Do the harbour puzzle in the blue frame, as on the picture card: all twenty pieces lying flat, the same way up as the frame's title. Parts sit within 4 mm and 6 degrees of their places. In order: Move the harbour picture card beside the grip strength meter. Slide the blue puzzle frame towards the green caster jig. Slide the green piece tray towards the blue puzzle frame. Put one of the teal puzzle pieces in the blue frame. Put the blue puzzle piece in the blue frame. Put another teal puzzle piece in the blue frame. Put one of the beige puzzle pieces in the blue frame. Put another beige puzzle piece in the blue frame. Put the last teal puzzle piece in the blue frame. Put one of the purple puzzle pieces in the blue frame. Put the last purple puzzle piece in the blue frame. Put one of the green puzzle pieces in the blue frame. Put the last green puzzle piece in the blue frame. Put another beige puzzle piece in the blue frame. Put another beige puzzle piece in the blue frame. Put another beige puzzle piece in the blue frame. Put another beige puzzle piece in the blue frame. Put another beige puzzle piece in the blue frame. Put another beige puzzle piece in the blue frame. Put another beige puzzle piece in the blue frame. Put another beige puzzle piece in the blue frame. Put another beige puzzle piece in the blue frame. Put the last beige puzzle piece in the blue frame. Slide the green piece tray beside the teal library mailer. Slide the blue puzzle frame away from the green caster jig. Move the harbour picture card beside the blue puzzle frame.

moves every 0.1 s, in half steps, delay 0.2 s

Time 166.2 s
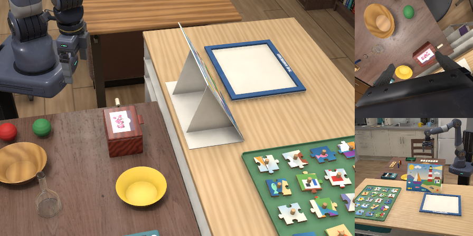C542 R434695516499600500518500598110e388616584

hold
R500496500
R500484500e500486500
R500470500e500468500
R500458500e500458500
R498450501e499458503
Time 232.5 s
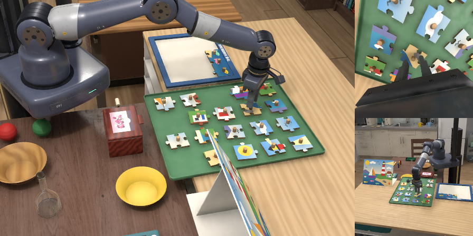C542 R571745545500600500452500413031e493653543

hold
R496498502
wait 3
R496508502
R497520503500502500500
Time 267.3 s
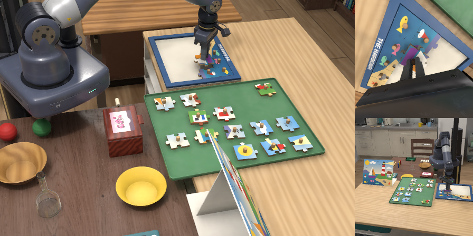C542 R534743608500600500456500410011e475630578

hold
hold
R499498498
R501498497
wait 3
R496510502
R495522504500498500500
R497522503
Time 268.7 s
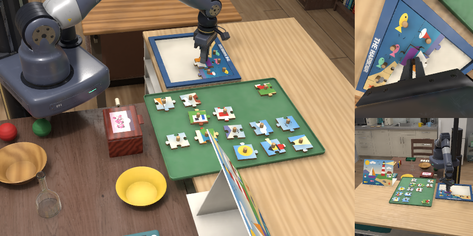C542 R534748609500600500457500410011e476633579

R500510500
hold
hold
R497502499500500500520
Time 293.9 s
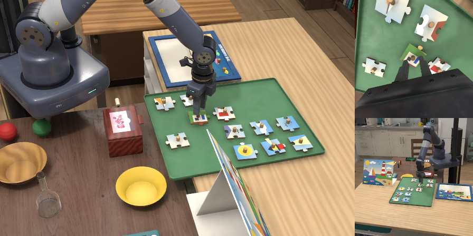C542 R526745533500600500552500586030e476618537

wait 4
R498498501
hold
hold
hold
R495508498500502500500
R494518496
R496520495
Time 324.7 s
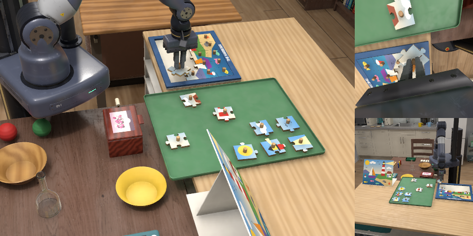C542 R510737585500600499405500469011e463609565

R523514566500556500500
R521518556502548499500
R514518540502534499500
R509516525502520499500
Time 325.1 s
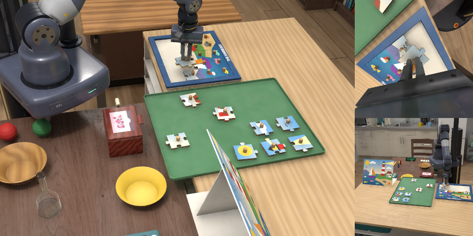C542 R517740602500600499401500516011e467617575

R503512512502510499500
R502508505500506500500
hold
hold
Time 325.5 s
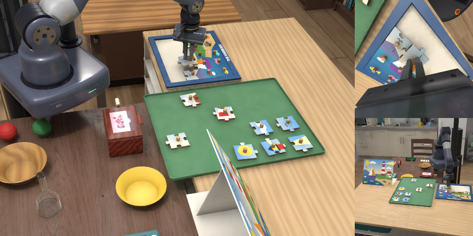C542 R518743605500600500403500526011e468620578

hold
R502510499500502500500
R504522498
R504520498500502500500
R502512499
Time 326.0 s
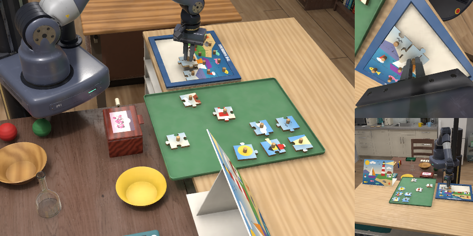C542 R519744605500600500404500527011e469622578

R499508498
R497508499
R497510499
R499510498
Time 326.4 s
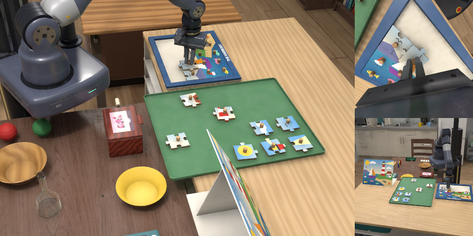C542 R519748605500600500404500528011e471625579

R499506498
hold
hold
R499502498502500499519
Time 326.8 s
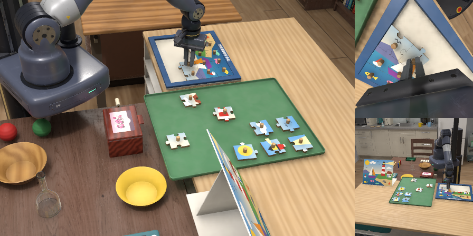C542 R519749605500600500404500528011e471625579

hold
R499502498500500500500
R497498499
hold
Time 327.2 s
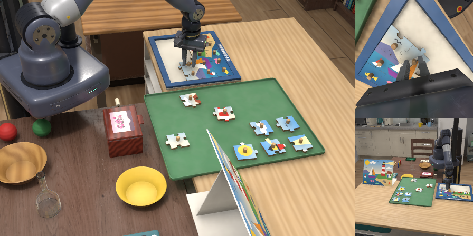C542 R519750605500600500404500528030e472626579

hold
R499490498
R499476498
R499464492
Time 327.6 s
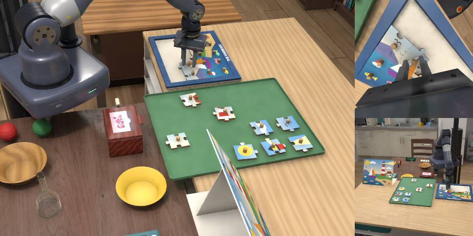C542 R519749605500600500404500528030e471625579

R496458482
R495462460
R494472437
R492482414500498500500
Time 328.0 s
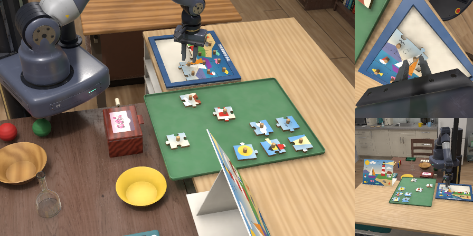C542 R519741601500600500404500528030e468619575

R490488395
R488492385500498500500
R488494380
R488496380
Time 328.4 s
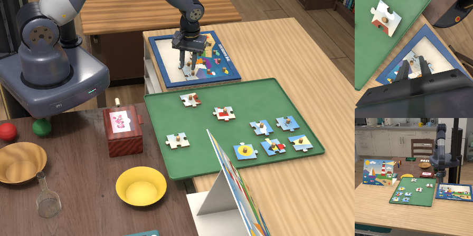C542 R517738583500600500404500527030e468614566

R486498381498498501500
R487498383
R489500382497498499500
R489502382
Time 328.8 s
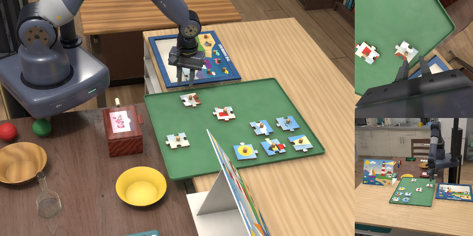C542 R514738557500600501403499526030e467609552

R489502382500498500500
R486504381500498500500
R487508383
R489514393
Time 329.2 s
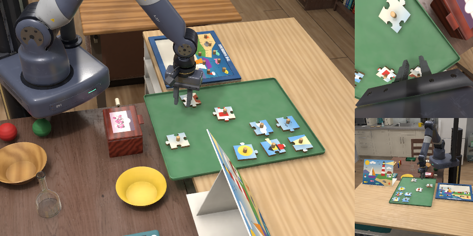C542 R511739527500600501403500524030e466608533

R491518407497498499500
R493520431
R495520456
R496516477
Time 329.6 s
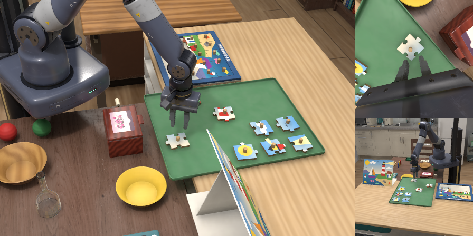C542 R509742509500600500403500523030e467610523

R497506493
R497498499500500500500
hold
hold
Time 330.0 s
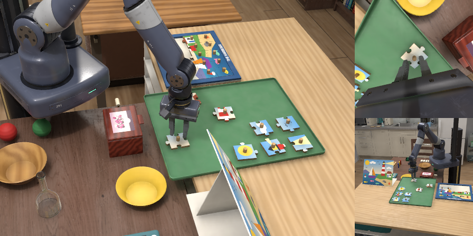C542 R509745504500600500403500523030e468613519

hold
hold
R496500502
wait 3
R498510501
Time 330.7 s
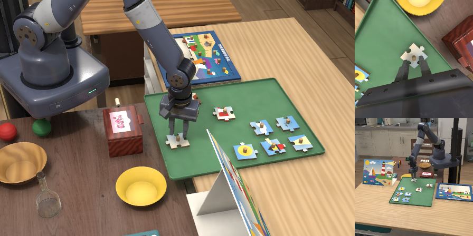C542 R509745505500600500403500523030e468613519

R498520501
R498522501
R498516501
R498512501
hold
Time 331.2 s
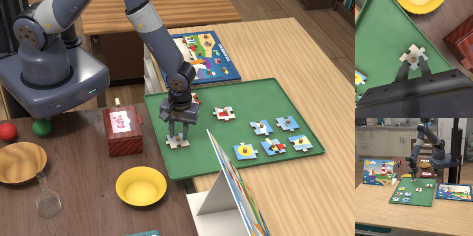C542 R509748505500600500403500523030e470615518

R499502498
hold
hold
hold
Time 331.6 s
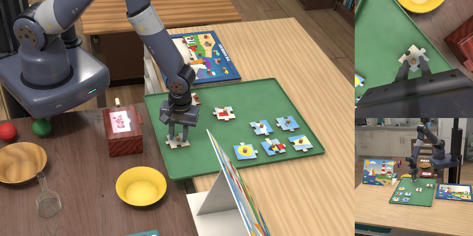C542 R509750505500600500403500523030e471617518

R498498501500500500470
hold
hold
hold
hold
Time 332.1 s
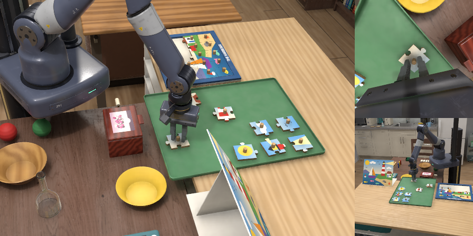C542 R509750505500600500403500523013e471617518

hold
R497490499
R497476499
R496460506500498500500
R497448519500494500500
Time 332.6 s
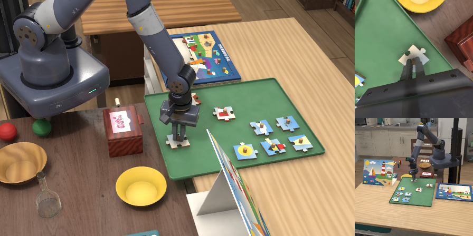C542 R509749505500600500403500523011e470615518

R500452539500486500500
R500464564500476500500
R501476585500466500500
R504484606500460500500
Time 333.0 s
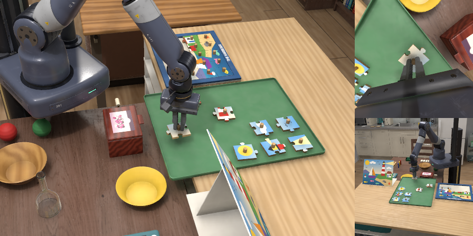C542 R509740509500600500402500518011e466610523

R503490615502456499500
R502494617502454499500
R502496617502454499500
R505496618500456500500
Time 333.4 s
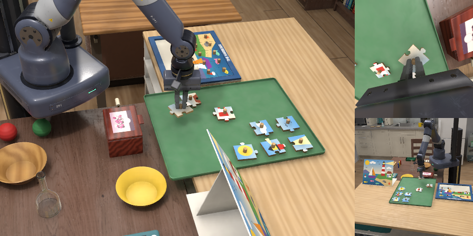C542 R511737531500600499401500488011e465606536

R505498618501456502500
R503498619503454501500
R502500617502454499500
R505500618502454499500
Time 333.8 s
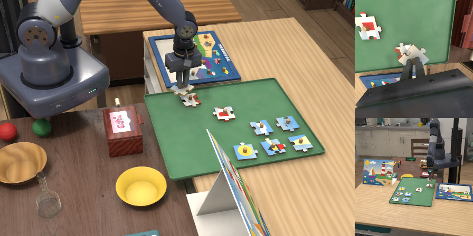C542 R512736560500600499412499452011e465607554

R505502618502454499500
R505504618502454499500
R504506617502456499500
R504508617500456500500
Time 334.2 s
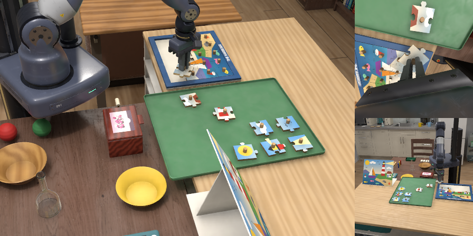C542 R513736583500600499432500427011e465610565

R503512608500458500500
R504516591502466499500
R503518565503474501500
R502518539503484501500
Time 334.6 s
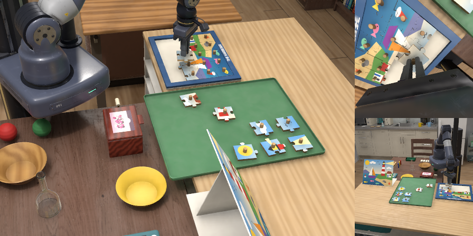C542 R515739611500600499463499407011e465620582

R500514520502492499500
R500508509
hold
R499498498500500500500
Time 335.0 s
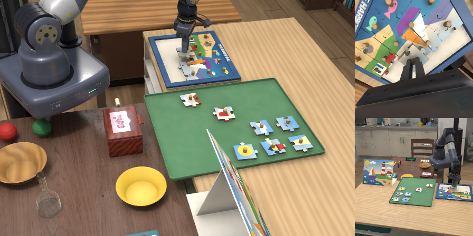C542 R515743620500600500473500404011e466624585

R499498498
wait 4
R498498496
hold
hold
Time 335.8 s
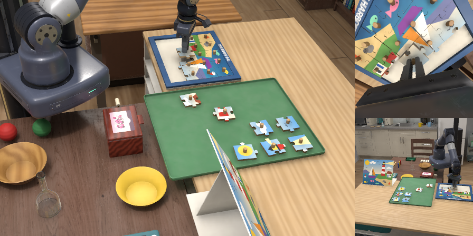C542 R516743620500600500473500404011e466624585

R499500498
hold
R499500498
R498510501
R498520501
R498520501
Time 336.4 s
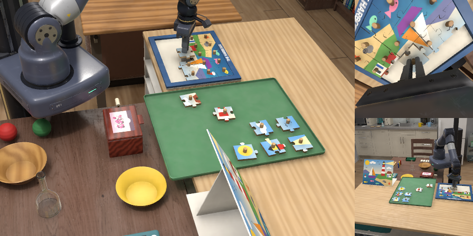C542 R516743619500600500473500404011e466624585

R497514499
R497508499
R499508498
R499510498
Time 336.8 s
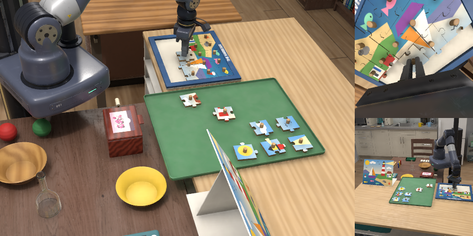C542 R515747620500600500473500404011e468626586

R499510498
hold
hold
R500500500500500500519
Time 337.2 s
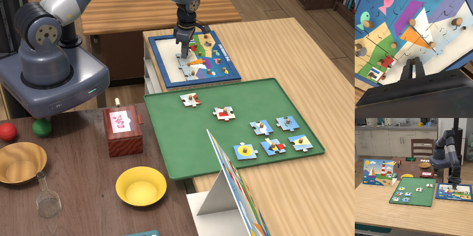C542 R515749620500600500473500404011e468628587

hold
hold
hold
R497496499
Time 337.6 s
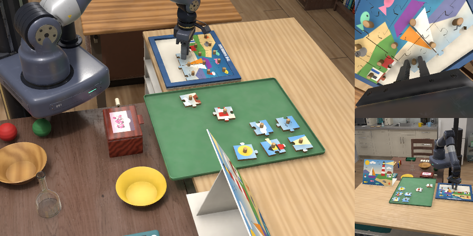C542 R516750620500600500473500404030e468628587

R497484499
R500468496
R502460486500506500500
R508460474500512500500
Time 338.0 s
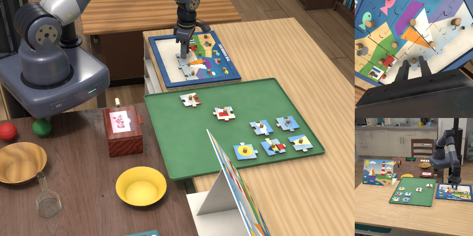C542 R516746620500600500473500404030e467626586

R518466452500522500500
R527476433500530500500
R535486412500540500500
R542492398500548500500
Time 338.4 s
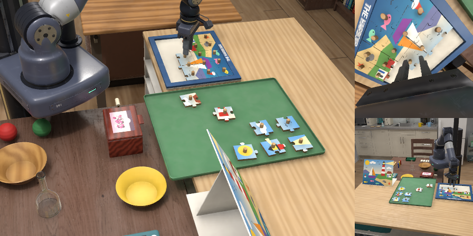C542 R519739610500600500458500409030e467620579

R545494390500550500500
R543496391500550500500
R544498393500550500500
R544498393498550501500
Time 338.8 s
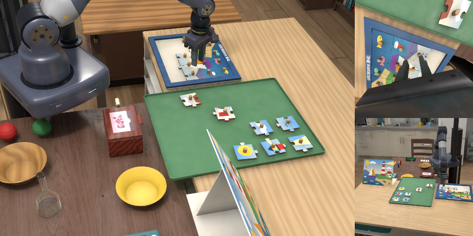C542 R528738590500600500431500427030e471619570

R544500393497550499500
R544504393499550498500
R542508393500548500500
R542510393500548500500
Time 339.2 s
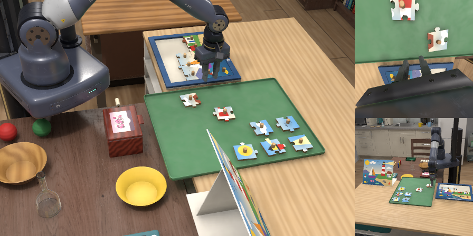C542 R538739563500600500407500463030e477621553

R536516409500542500500
R531520427497534499500
R519520450497524499500
R510518469499514498500
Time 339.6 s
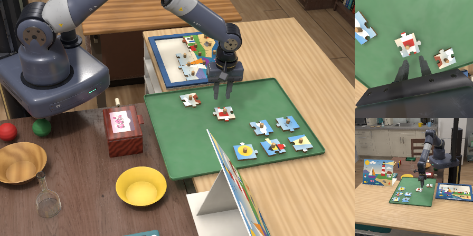C542 R546742545500600501400500491030e481626544

R503510488500506500500
R499502498500502500500
hold
hold
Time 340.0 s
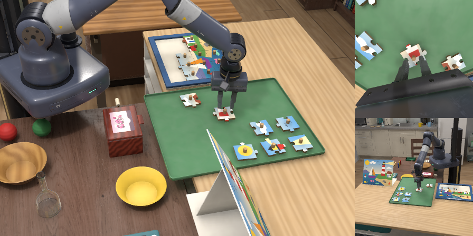C542 R548745539499600500400499501030e484630540

R497498499
hold
hold
R496498502
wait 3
